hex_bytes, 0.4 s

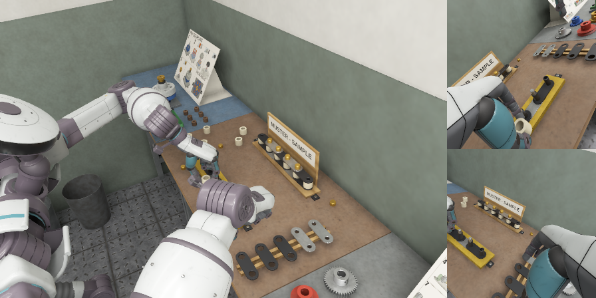R -4 669 604, -16 97 20, 77 0 63, 54, tips 22 7 153, 21 108 155, 9 54 93. L -136 757 896, -1 100 0, -100 -1 3, 13, tips 22 -33 153, 23 -79 155, 9 -55 81. Base. Camera 1693, -6 58 81, 99 10 0

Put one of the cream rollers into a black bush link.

8008008008008008008CF800800800800800800800800800B284DC6D38038024B4FFF8008008008008008008017F37FB800800800
